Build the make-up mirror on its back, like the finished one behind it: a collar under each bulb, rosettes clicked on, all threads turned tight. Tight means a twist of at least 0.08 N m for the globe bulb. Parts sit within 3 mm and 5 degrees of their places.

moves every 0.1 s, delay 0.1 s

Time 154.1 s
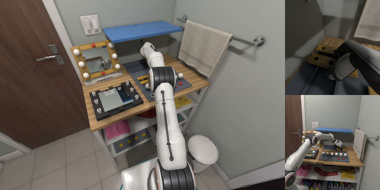C545 R526637491478585548590498544042t522523677i522610678m509562605r486557594l470556585e522572340 E480545

Rt500506500i500496500
Rt500505500i500496500
Rt500504500i500496500
Rt500501500i499500500
Rt501509498i501491499m500500498r500500498l500500498
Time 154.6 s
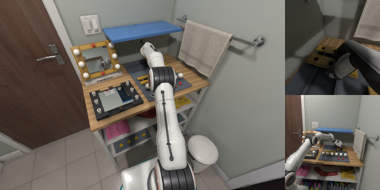C545 R526637491478585548590498544033t522529677i522606678m509562605r486557594l470556585e522572340 E480545

Rt501518496i502482497m500500495r500500496l500500496
R500498499t502525494i503475494r500500496l501500496
R500494499m500500495r500500496l501501496
R499490498501500499500t502525494i503475494m500500496r500500496l501501496
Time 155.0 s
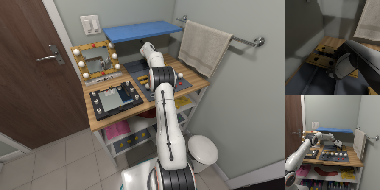C545 R526637491478585548590498544030t522531676i522604678m509562600r486557589l470556580e522572340 E480545

R497488495501500498500m500500496r500500496
R493489490500500497500m500500496r500501496l500501497
R487491483499500496500m500500496r500501496l500501497
R480492475498501495500m500500496r499501496l500501497
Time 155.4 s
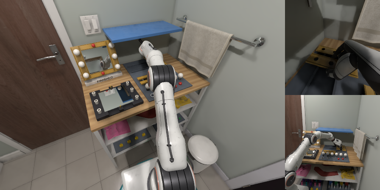C545 R523633487482586548590494544030t522531676i522604678m509562594r486558584l470558576e520567336 E480545

R473494467498501494500m500501496r499501497l500501497
R469495460498500494500
R469497456497500496500m500502498r500502498l500501498
R470498455497501497500
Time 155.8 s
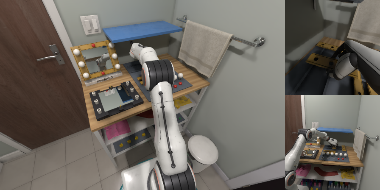C545 R511631471489588547589488543031t522531676i522604678m509563590r486559581l469559573e515556325 E480545

R470499454497501498500
R471498454497500498500r499502499
R471497454497500498500
R471496454
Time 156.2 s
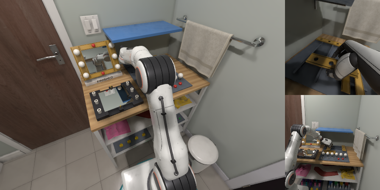C545 R500630454492589545589486543032t522531676i522604678m509564589r486561580l469559572e512549316 E480545

R472493454
R472490455498500500500
R472488455498500501500
R471487455
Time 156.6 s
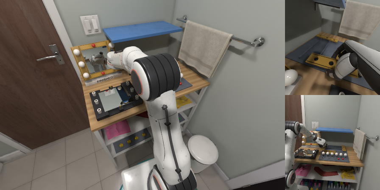C545 R487627434493589544589486543032t522531676i522604678m509564589r485561579l469559572e511542304 E480545

R472488455498500502500
R472491455498500502500
R472494456498500502500
R471495454499499503500
